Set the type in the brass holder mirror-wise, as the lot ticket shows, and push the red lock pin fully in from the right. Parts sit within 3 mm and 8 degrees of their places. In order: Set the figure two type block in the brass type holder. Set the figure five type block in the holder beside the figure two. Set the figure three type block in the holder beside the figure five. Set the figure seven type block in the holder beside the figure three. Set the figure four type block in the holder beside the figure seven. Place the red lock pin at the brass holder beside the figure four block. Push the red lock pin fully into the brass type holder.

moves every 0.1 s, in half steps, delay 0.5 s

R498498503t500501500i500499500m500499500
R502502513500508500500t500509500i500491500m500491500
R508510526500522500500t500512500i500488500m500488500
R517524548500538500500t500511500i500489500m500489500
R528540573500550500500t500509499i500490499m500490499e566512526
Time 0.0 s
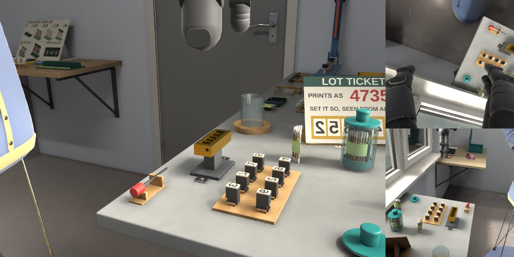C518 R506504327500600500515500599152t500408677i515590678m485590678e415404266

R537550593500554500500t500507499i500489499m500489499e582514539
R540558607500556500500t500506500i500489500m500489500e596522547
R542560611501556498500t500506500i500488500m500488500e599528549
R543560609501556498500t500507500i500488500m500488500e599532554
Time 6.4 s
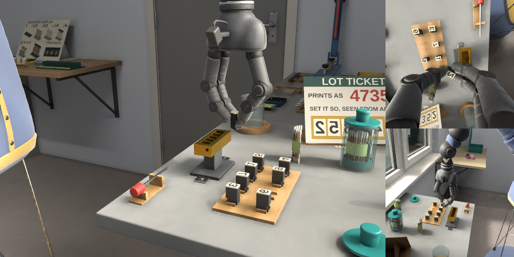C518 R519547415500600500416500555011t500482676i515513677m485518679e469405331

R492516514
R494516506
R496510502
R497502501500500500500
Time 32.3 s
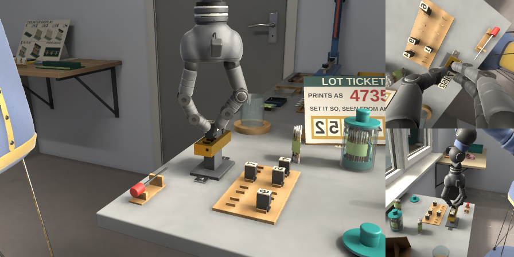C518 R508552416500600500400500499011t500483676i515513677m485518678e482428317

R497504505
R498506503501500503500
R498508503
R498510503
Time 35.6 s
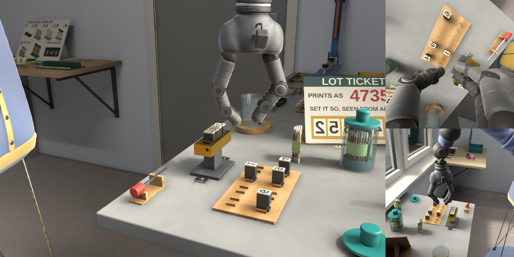C518 R527549413496600501400496499022t500477676i515521678m485521678e483429317

R499526502
R496516502
hold
hold
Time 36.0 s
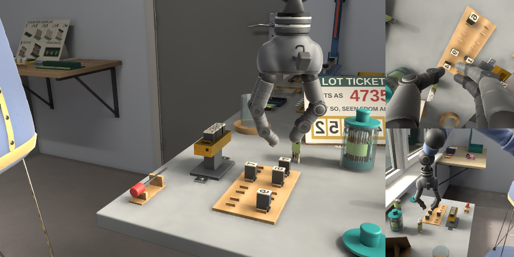C518 R543560409498600501400498502021t500478677i515521679m485521678e488436321

hold
R499510502500502500500
R499524502
R499526502500504500500
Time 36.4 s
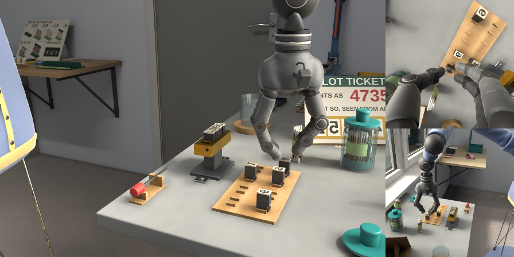C518 R543564410500600500400500503021t500478677i515521679m485521678e490438322

R499518502500504500500
R497508501
hold
hold
Rt500504500i500495499m500496500
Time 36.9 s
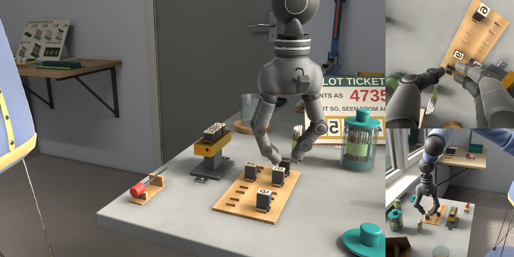C518 R543568410500600500400500504021t500478677i515521679m485521678e491442321

Rt500502499i500497499m500498499
Rt500505498i500495498m500496499
Rt500501500i500499500m500499500
Rt500503499i500498499m500497499
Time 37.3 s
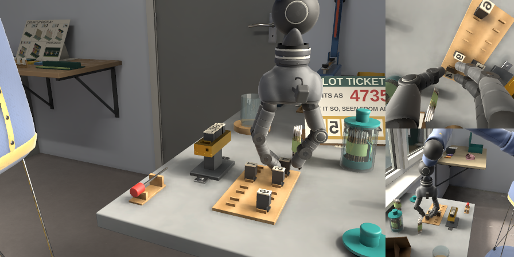C518 R543570409500600500400500506021t500478677i515521679m485521678e492443321

Rt500506498i500496499m500494498
R498496503t500508497i500495498m500493497
R498482503m500493498e495488504
R499460502t500505498
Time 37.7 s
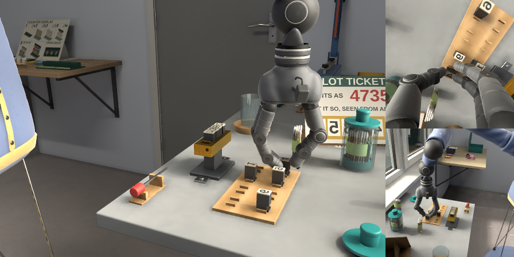C518 R543570409500600500400500506014t500481676i515517677m485518678e492443321

R496432502
R489410503t500505499i500499500
R461412502500498500500m500492497
R432428503500496500500e466454479
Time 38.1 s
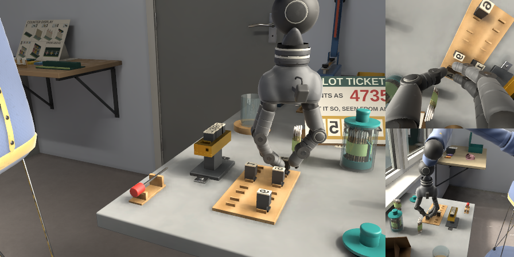C518 R543569410500600500400500506010t500483675i515513676m485518678e491443321

R406458503499496502500e472468473
R394484505499496502500e480484471
R394500505499496502500e485492472
R400504506499496502500
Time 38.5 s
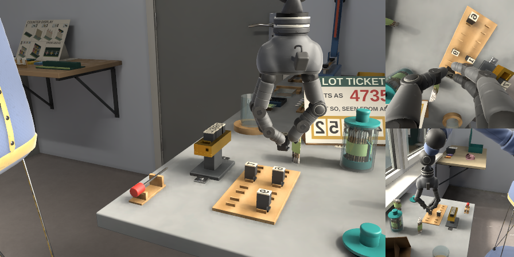C518 R540552410500600501400500505009t500483675i515512676m485519678e485432319

R423510507499496502500
R452516510499496502500
R473516509
R489512507501498503500
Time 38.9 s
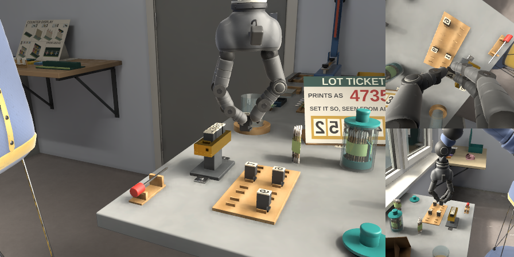C518 R521547410501600500400501502009t500483676i515512676m485518678e481427315

R495510504
R496508502
hold
hold
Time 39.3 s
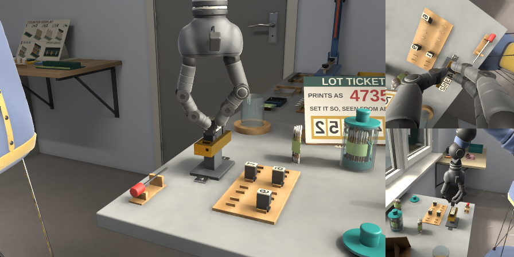C518 R507550411501600500400501499009t500484676i515512676m485518678e479426312

hold
R498500503500498504500i500499500m500491497
R497500505501496510500
R497504505
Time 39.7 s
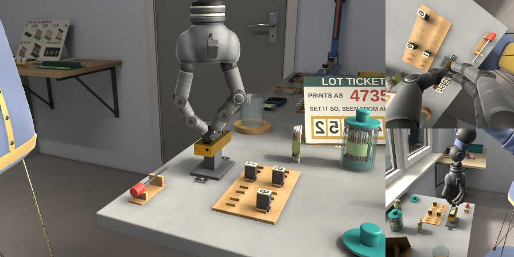C518 R506552411500600500400500499009t500484676i515512676m485518678e481428312

R498506503501500503500
R496508502
R499510502
R499506502
R499502502
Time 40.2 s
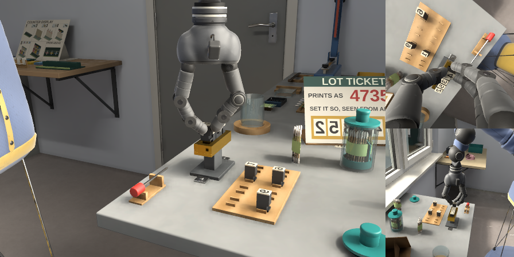C518 R506552412496600500400496497009t500483676i515511676m485518678e481429312

hold
hold
hold
R498508503e502502504
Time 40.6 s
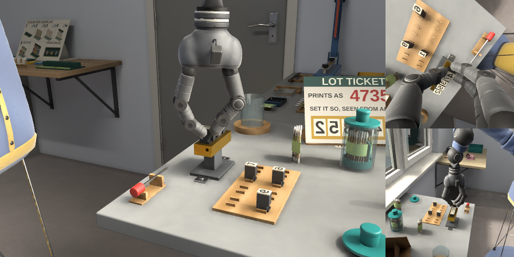C518 R506555412495600501400495497009t500483676i515511676m485518678e482431312

R498516503t500504499m500493498
R499510502t500501499m500498499
Rt500499500i500501500m500501500
Rt500498500i500502500m500502500
Rt500497500i500504500m500503500
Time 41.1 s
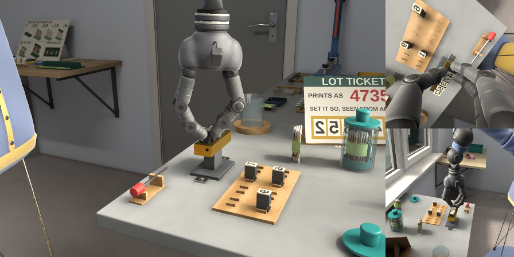C518 R506555412495600501400495497009t500483676i515511676m485518678e482431312

Rt500496500i500505500m500504500
Rt500496500i500505501
Rt500496500i500506501m500501500
Ri500506502
